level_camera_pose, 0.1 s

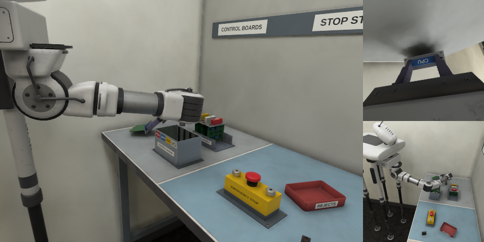R -133 353 1040, -72 68 12, -16 0 -99, 55. Base. Camera 399, 1 30 95, 100 -3 0
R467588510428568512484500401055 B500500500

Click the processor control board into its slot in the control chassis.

R467577510428569512483499401045
